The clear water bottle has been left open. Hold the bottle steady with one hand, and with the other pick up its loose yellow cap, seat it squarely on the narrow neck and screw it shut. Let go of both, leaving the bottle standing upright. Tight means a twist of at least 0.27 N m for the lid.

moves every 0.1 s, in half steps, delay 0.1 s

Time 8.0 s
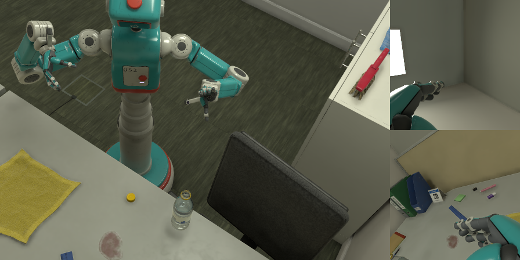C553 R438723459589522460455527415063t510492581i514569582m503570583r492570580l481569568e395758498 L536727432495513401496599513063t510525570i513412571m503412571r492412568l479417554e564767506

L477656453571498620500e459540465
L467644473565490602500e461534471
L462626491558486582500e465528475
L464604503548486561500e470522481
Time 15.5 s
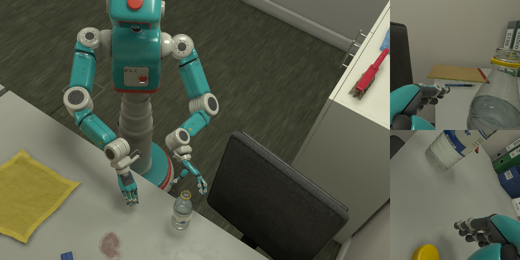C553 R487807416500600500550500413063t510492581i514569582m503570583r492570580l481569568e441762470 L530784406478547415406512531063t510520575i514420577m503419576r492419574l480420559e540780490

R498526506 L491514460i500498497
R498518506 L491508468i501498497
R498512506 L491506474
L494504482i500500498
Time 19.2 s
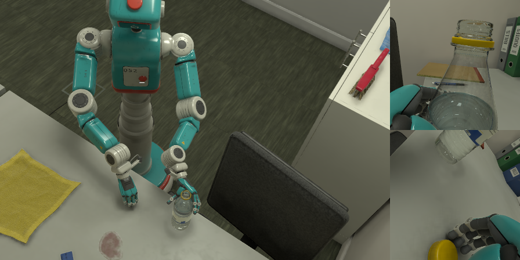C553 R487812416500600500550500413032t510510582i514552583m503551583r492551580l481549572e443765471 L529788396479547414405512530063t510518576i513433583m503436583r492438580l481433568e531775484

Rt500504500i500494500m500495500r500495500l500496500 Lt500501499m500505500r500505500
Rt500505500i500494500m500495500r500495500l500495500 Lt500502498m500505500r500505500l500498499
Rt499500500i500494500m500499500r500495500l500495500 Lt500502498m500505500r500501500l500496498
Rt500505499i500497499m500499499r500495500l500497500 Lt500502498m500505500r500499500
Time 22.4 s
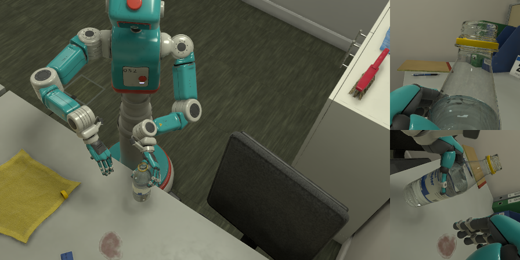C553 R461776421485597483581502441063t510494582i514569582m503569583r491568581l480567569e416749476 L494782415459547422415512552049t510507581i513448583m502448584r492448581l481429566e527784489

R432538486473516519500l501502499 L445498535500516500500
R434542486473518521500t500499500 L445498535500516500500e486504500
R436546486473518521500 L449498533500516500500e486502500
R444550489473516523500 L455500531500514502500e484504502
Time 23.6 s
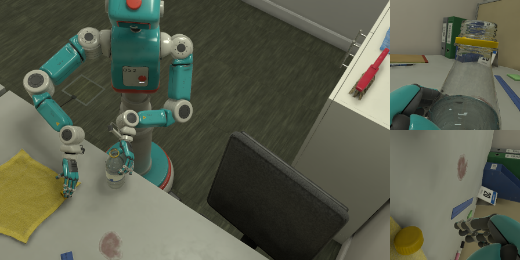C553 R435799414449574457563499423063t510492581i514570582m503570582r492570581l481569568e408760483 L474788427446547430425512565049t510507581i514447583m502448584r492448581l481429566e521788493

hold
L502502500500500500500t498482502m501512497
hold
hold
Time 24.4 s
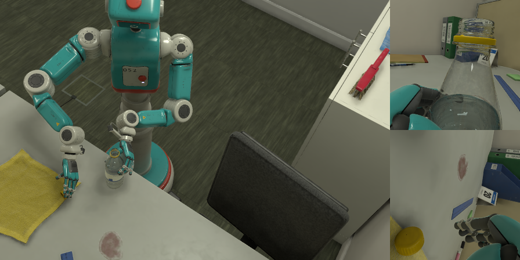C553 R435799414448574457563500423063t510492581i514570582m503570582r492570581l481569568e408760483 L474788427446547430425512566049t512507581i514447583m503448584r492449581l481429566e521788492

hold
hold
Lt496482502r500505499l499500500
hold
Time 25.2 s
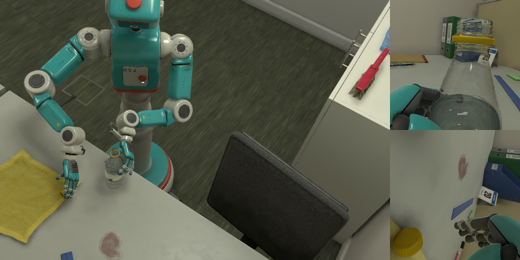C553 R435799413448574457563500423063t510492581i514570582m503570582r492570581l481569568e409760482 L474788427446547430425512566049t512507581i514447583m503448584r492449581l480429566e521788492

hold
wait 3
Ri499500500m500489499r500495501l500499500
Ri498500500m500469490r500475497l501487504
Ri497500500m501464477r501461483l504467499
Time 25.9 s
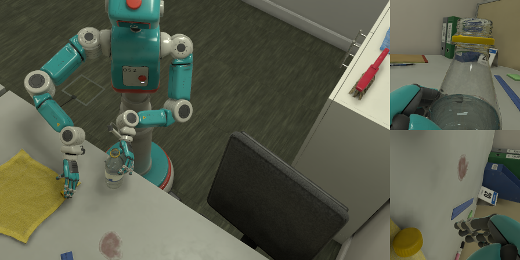C553 R435799413448574457563500423063t510492581i513570582m503562582r492566581l482567568e409760482 L474788427446547430425512566049t512507581i514447583m503448584r492449581l480429566e521788492

Ri497500500m501474470r502465467l505460481
Rm501489477r501482470l503473469
Rr500497482l501491474
Rr500500493l500500490
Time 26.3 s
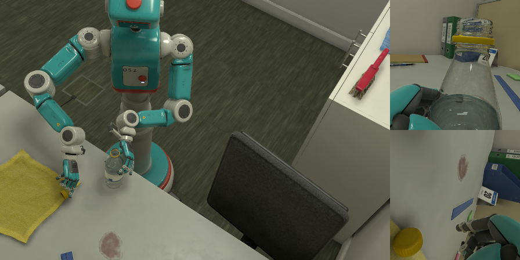C553 R435799413448574457563500423047t510492581i510570582m504529551r493526549l486525546e409760482 L474788427446547430425512566049t512507581i514447583m503448584r492449581l480429566e521788492

hold
R502502502l500500499
R500508502498496502500r500500499
R500518502496494504500
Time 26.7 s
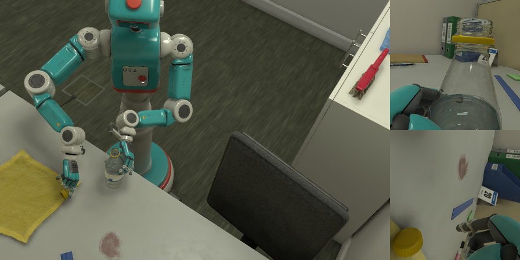C553 R435800413448574457564500423047t510492581i510570582m504529549r493526545l486526541e409761482 L474788427446547430425512566049t512507581i514447583m503448584r492449581l480429566e521788492

R500528502494492506500r500500499l500500499
R502530502494492508500
R502528502
R502524502498498502500
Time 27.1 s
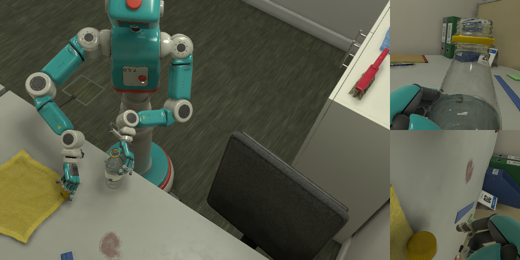C553 R435805413447570452568500426047t510492581i510570582m504529549r493526544l485526540e410764483 L474788427446547430425512566049t512507581i514447583m503448584r492449581l480429566e521788492

R502520502
R502514504
R500510504
R500506502
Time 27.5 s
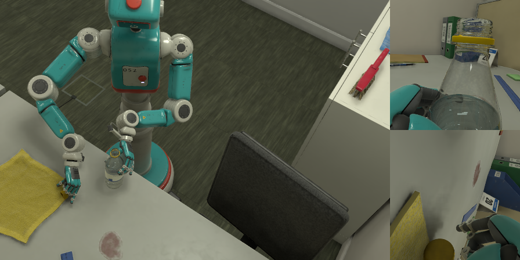C553 R435809413447570451568500427047t510492581i510570582m504529549r493526544l485526540e410766483 L474788427446547430425512566049t512507581i514447583m503448584r492449581l480429566e521788492

hold
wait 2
Rt500507501i500495501
hold
Rt500507501i500494501
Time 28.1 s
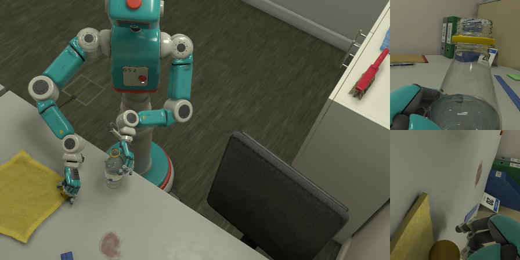C553 R435810413448570451568500427039t510498582i510565583m504529549r493526544l485526540e411766483 L474788427446547430425512566049t512507581i514447583m503448584r492449581l480429566e521788492

Rt500505500i500495500
Rt500504500i500495500
Ri500496500
Rt500503500i500495500
Rt500503500
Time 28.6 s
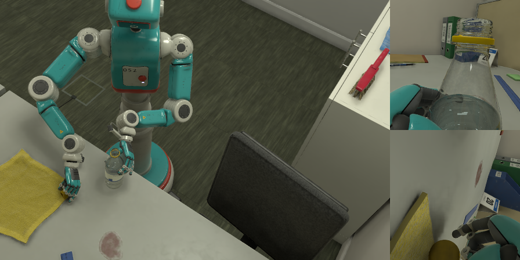C553 R435810413448570451568500427030t510503582i510558583m504529549r493526544l485526540e411766483 L474788427446547430425512566049t512507581i514447583m503448584r492449581l480429566e521788492

Rt500504500i500496500
Rt500504500i500495500
Rt500504500i500495500
Rt500504500i500495500
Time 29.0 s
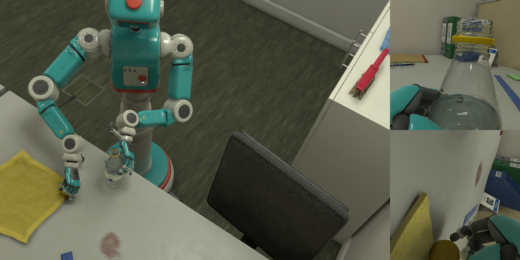C553 R435810413448570451568500427023t510508582i510552583m504529549r493526544l485526540e411766483 L474788427446547430425512566049t512507581i514447583m503448584r492449581l480429566e521788492

Rt500504500i500495500
Rt500504500i500495500
Rt500504500i500494500
Rt500502499i500497499
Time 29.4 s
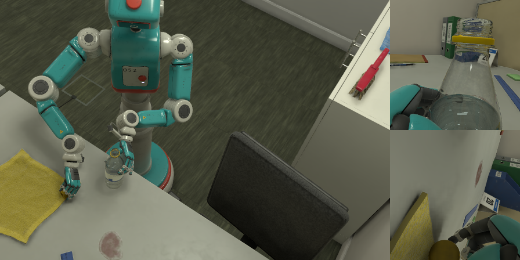C553 R435810413448570451568500427017t510511582i510548583m504529549r493526544l485526540e411766483 L474788427446547430425512566049t512507581i514447583m503448584r492449581l480429566e521788492

Rt500508499i501492498m500500499r500500499l501500499
Rt501514497i502487496m500500498r500500498l501500498
R502494502t501516496i502486496
R502490502t501516496m500500498r500500498l501500498
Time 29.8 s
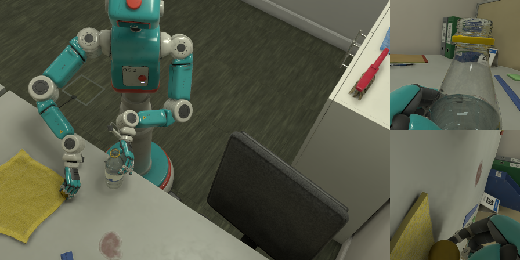C553 R435810413448570451568500427015t510512582i511547583m504529548r493526542l486526538e410766483 L474788427446547430425512566049t512507581i514447583m503448584r492449581l480429566e521788492

R502484502502502496500i501486496m500500498r500500498
R504482502504504490500t501514497i501485496l500500498e498484494
R508484502508506482500m500500498r500500498
R510492502511510474500
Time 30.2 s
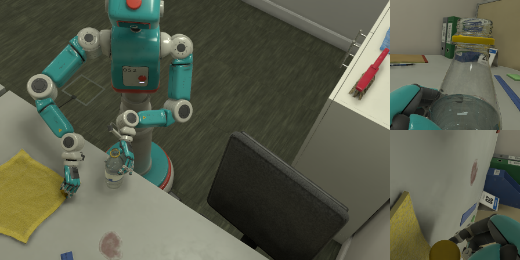C553 R436807413451575455566498425015t510512582i509547583m504529545r493526540l486526536e410764482 L474788427446547430426512566049t512507581i514447583m503448584r492449581l480429566e521789492

R512496504513512468500
R512500504515512466500t501515497m500500498r500501498l500501499
R512500502515510466500
R512500502515510466500
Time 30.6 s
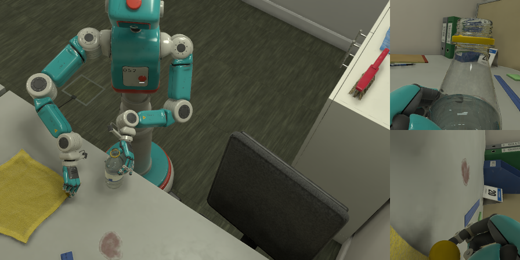C553 R438807413468589467558491419015t510512582i509546583m504529543r493527538l486527535e410763482 L474788427446547430425512566049t512507581i514447583m503448584r492449581l480429566e521788492

R512500504515512466500
R512500504515512466500m500501499r500501499l500501499
R512500502515512466500
R512500502515512466500
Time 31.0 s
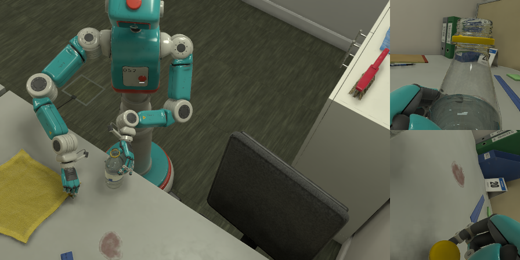C553 R441808414488597479548487413016t510512582i509546583m504530542r493528537l485527534e410763482 L474788427446547430426512566049t512507581i514447583m503448584r492449581l480429566e521788492

R512502504515512466500
R512502504515512468500
R512502504517512468500
R512502504517510466500
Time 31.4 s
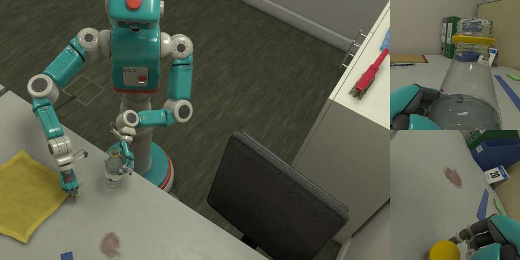C553 R444809414511599491537487408016t510512582i509546583m504530542r493528537l485528534e411764481 L474788427446547430426512566049t512507581i514447583m503448584r492449581l480429566e521788492

R512502504515510466500
R512502504515512466500
R512502504515512466500
R512502506515512466500
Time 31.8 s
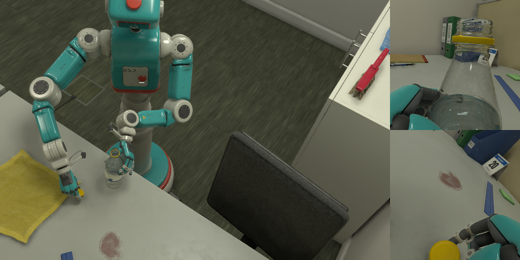C553 R446810414534594500527490404016t510512582i509546583m504530542r493528537l485528534e413767481 L474788427446547430426512566049t512507581i514447583m503448584r492449581l480429566e521788492

R512502506515512466500
R512504504515512468500
R512504504515512468500t500515497r500501500
R512504506513510470500
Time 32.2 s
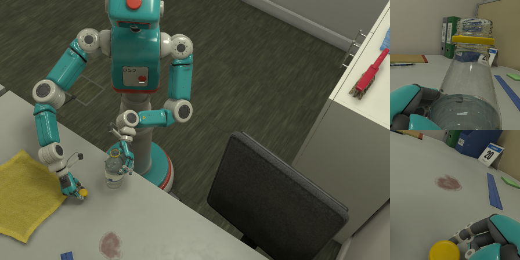C553 R449810415556583506516496401016t510512582i509546583m504530542r493528537l485528534e415770481 L474788427446547430426512566049t512507581i514447583m503448584r492449581l480429566e521788492

R510506506511508476500
R508510504506506484500
R504510504504504492500
R502508504
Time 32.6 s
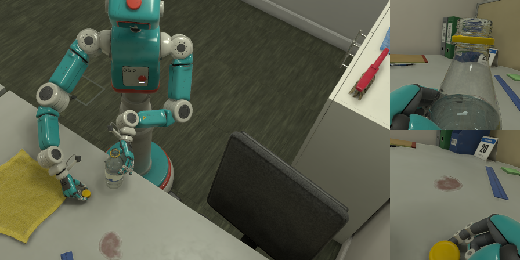C553 R450812415567574507511500401016t509512582i509546583m504530542r493529537l485528534e418773481 L474788427446547430425512566049t512507581i514447583m503448584r492449581l480429566e521788492

hold
hold
hold
R504498504500496500500t500508499i502493499
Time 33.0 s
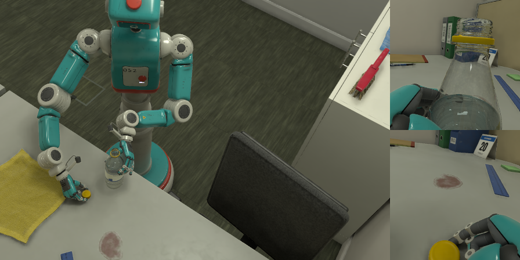C553 R450813415567574508511500401016t510512582i509546583m504530542r493529537l485528534e418773481 L474788427446547430425512566049t512507581i514447583m503448584r492449581l480429566e521788492

R504498504500492500500t500501500i500500501
R502494504498492500500t500498500i500502500
R502490504498492502500t500496500i499503500
R502484504498490504500t500490499i500510499m500499502r500500501l500500501
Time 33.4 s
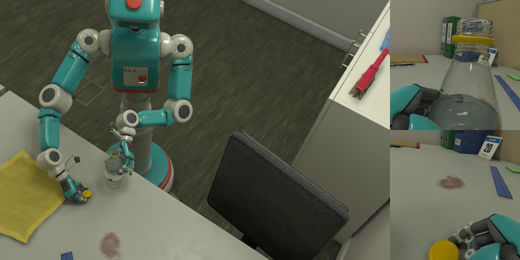C553 R450812415566574511517499401020t510510582i509549583m504530542r493529537l485528534e420773480 L474788427446547430425512566049t512507581i514447583m503448584r492449581l480429566e521788492

R502480504498486508500t500481498i500521498m500499504r500500502l501499503
R504480504494482516500t500484499m500499505r500499503l500499502
R504480506489480524500t500491499m500500504r500498505l500499503
R504482506487480528500i501503500m500500503
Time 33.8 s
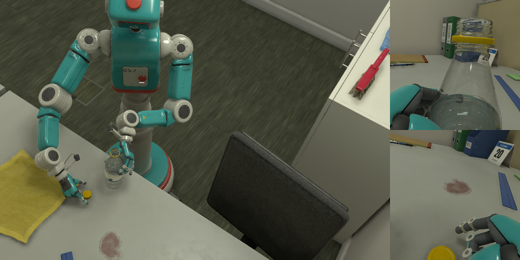C553 R450809415556581515529498404047t510492581i509569581m504529547r494527540l485527537e420770479 L474788427446547430425512566049t512507581i514447583m503448584r492449581l480429566e521788492

R502484506487480530500r500499503l501499503
R504484506487480530500e496476492
R504484508487480530500
R504484508487480530500
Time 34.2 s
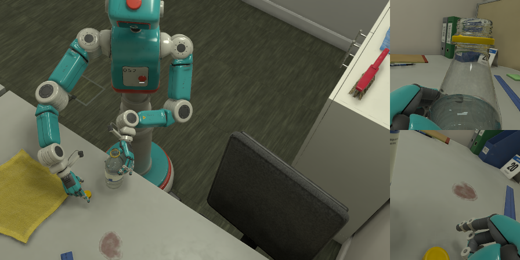C553 R450806416535593514543497410047t510492581i510570582m504529548r494526543l486526539e418765478 L474788427446547430426512566049t512507581i514447583m503448584r492449581l480429566e521788492

R504484506487480528500
R504486506487480528500
R502488506489482526500
R502490506491486520500
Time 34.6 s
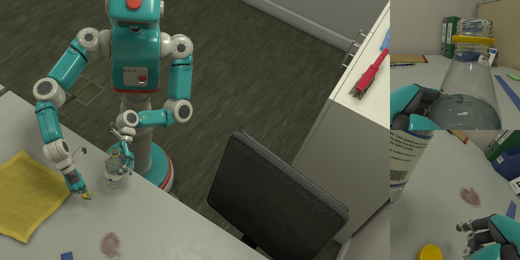C553 R450804416514599509556499417047t510492581i510570582m504529548r494526543l486526539e417762477 L474788427446547430425512566049t512507581i514447583m503448584r492449581l480429566e521788492

R502492506494490514500
hold
hold
hold
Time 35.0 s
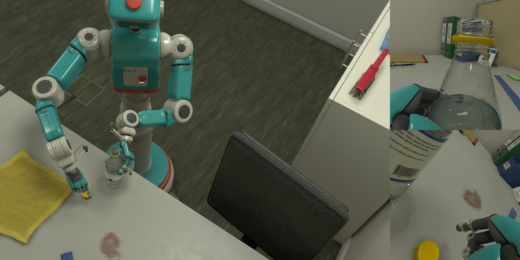C553 R450803416508599507559500420047t510492581i510570582m504529548r494526543l486526539e416761477 L474788427446547430426512566049t512507581i514447583m503448584r492449581l480429566e521788492

hold
hold
R504498504
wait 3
Rm500500501
Ri501500500m500501508r500500503l500500501
Ri502500500m499510523r499501517l501499509
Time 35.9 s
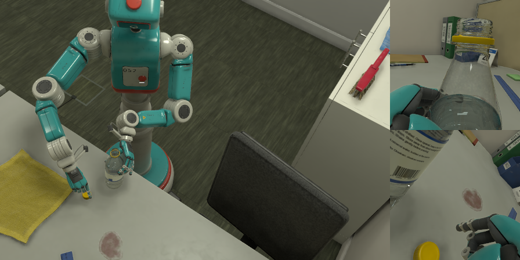C553 R450803417508599507559500420047t510492581i510570582m504529549r494526544l486526539e416761477 L474788427446547430426512566049t512507581i514447583m503448584r492449581l480429566e521788492

Ri503500500m499524530r497518533l499506525
Rm499537524r498538532l496527530
Rm500531511r499538518l494540519
Rm500519502l496535503
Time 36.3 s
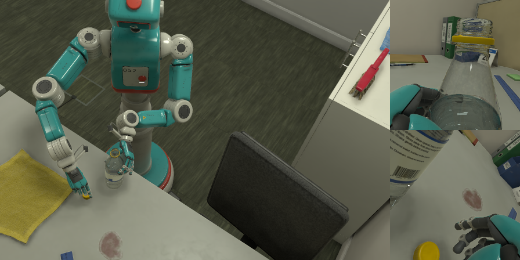C553 R450803416508599507559500420061t510492581i513570582m503558583r491551580l484540570e416761477 L474788427446547430426512566049t512507581i514447583m503448584r492449581l480429566e521788492

Rr501512499l499517496
Rr500507499l500507496
hold
R504502504498500502500
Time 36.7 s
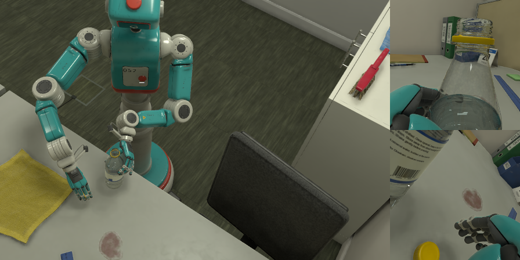C553 R450803417508599507559500420063t510492581i514570582m503570583r492570580l482565569e416761477 L474788427446547430426512566049t512507581i514447583m503448584r492449581l480429566e521788492

R506508502496500506500
R510518500492502508500
R512528498490502512500
R510532500492502510500
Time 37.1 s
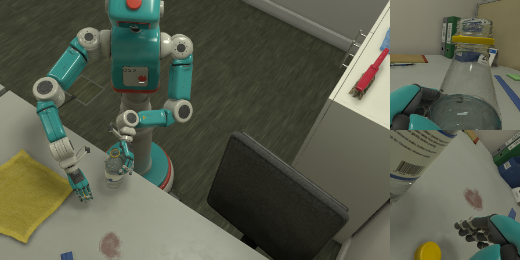C553 R451806416504600503559500419063t510492581i514570582m503570583r492571580l482567569e418763477 L474788427446547430426512566049t512507581i514447583m503448584r492449581l480429566e521788492

R506528502496502506500
R502522502
R502514504
R502506504
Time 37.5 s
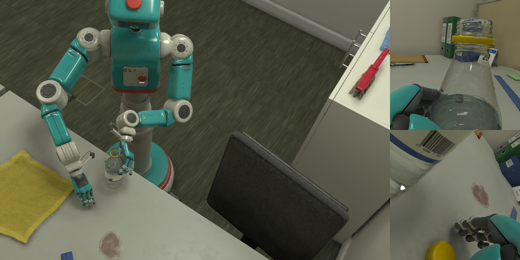C553 R452812415500600500558500419063t510492581i514570582m503570583r492571580l481567568e419765477 L474788427446547430425512566049t512507581i514447583m503448584r492449581l480429566e521788492

hold
hold
Rt500509501i500493501m500495500r500494500l500496502
Ri500492501
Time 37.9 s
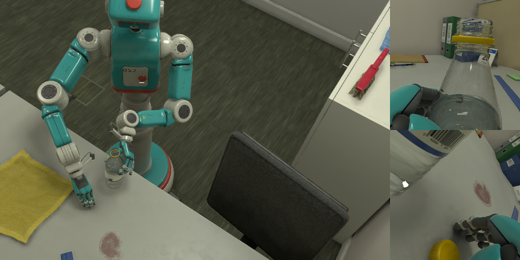C553 R452813415500600500558500419063t510493581i514569582m503570583r492570580l481568568e419765477 L474788427446547430426512566049t512507581i514447583m503448584r492449581l480429566e521788492

R500496504i500493501m500495500r500494500l500496502
Rt500505500i500495500m500495500r500494500l500495502
Rt500505500i500495500m500495500r500494500l500495502
Rt500506500m500495500r500495500l500495501
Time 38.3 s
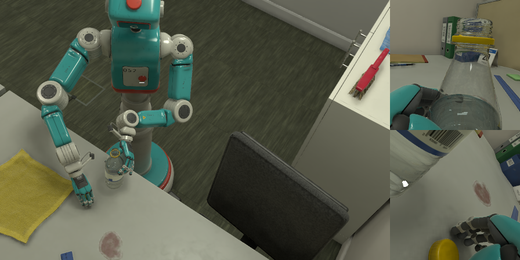C553 R451813415500600500558500419049t510502582i513560583m503563583r492561580l481561571e419765477 L474788427446547430426512566049t512507581i514447583m503448584r492449581l480429566e521788492

Rt500505500i500495500m500495500r500495500l500495500
Rt500505500i500495500m500495500r500495500l500496500
Rt500504500i500495500m500495500r500495500l500496500
Rt500504500i500495500m500495500r500495500l500495500
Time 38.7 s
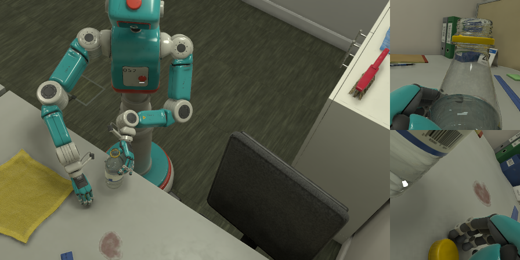C553 R451813415500600500558500419037t510509582i513554583m503556583r492555580l482554572e419765477 L474788427446547430426512566049t512507581i514447583m503448584r492449581l480429566e521788492

Rt500504500i500495500m500495500r500495500
Rt500504500i500495500m500495500r500495500l500496500
Rt500504500i500495500m500495500r500495500l500495500
Rt500499500i501500500m500495500r500495500l500495500
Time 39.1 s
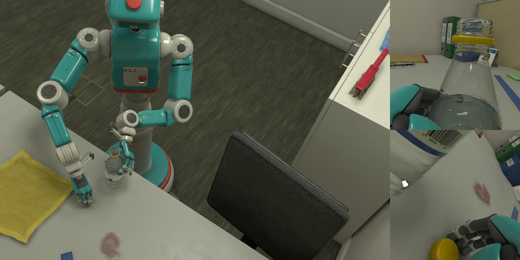C553 R451813415500600500558500419027t510512582i513549583m503550583r492549580l481549572e419765477 L474788427446547430426512566049t512507581i514447583m503448584r492449581l480429566e521788492

Rm500495500r500495500l500495500
Rm500495500r500495500l500495500
Rt500507499i500496499m500500499l500499500
Rt501514497i499493498m500500499
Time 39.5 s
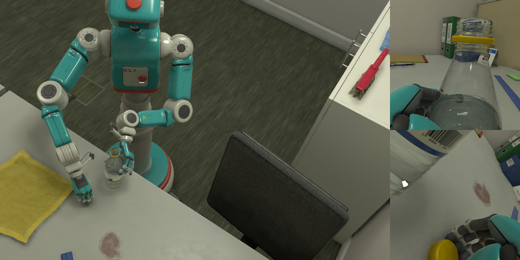C553 R451813415500600500558500419027t510510582i514549583m503546583r492543580l481542572e419765477 L474788427446547430426512566049t512507581i514447583m503448584r492449581l480429566e521788492

R502496504t500511498i499495499
R502488504500496500500t501510498i500494499m500497499
R502476504498490500500t501511498i500492499m500496499
R504456504498482500500t501512498m500495499
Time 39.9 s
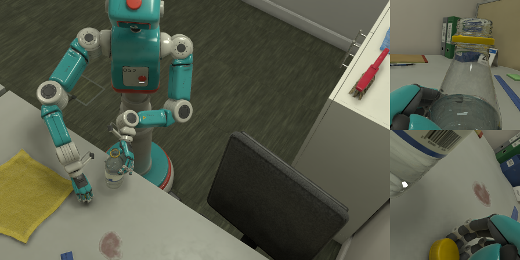C553 R451811416501600500560500420024t510514582i514548583m503548582r492542580l481544572e419764477 L474788427446547430426512566049t512507581i514447583m503448584r492449581l480429566e521788492

R506440504500476502500i499491498l501499500
R508428506500468502500
R510422508500464500500
R510418510500462500500
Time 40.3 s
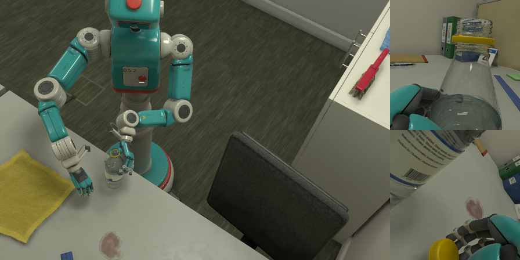C553 R452799416500600499574500433024t510513582i514547583m502547583r492542580l482543572e418759476 L474788427446547430426512566049t512507581i514447583m503448584r492449581l480429566e521788492

R510418508500462500500
R512420508500462500500
R514420510500462500500
R516420512500462500500
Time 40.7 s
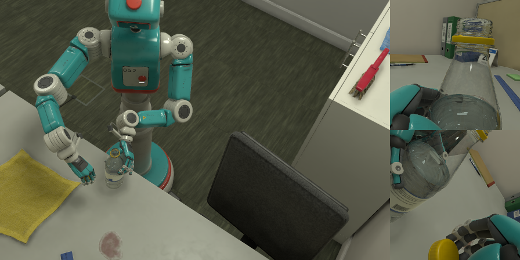C553 R454782417500600499590500456024t510513582i514547583m502547583r492542580l482543572e422751473 L474788427446547430425512566049t512507581i514447583m503448584r492449581l480429566e521788492

R522420515500462500500
R533420521500462500500
R543422527500464502500
R553436531500466502500
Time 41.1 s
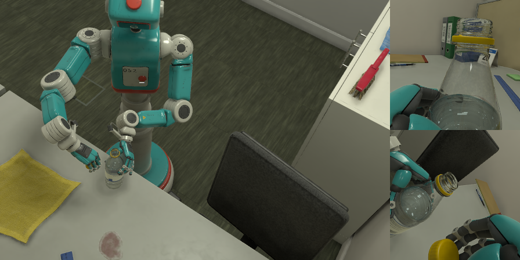C553 R460765419500600500598499482024t510513582i514547583m502547583r492542580l482543572e432741470 L474788427446547430425512566049t512507581i514447583m503448584r492449581l480429566e521788492

R559456536500470500500t500513497i500492498
R557476534500476500500
R547490529500480500500e522492501
R533500523500486500500
